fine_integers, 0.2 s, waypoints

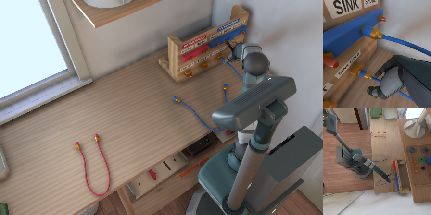R 574 -383 98, 49 28 -83, 4 -95 -30, 17, tips 15 24 124, 15 69 125, 6 43 74. Base. Camera -252 579 1273, 53 -31 -79, -57 -82 -5
57400,-38327,9828,-27406,534,-7264,1727,1514,2397,12420,1493,6948,12518,621,4300,7390,0,0,0

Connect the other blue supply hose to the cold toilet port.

55693,-34676,11640,-28334,-2178,-7739,1640,1511,2421,12430,1478,6916,12518,571,4337,7469,-2,0,1
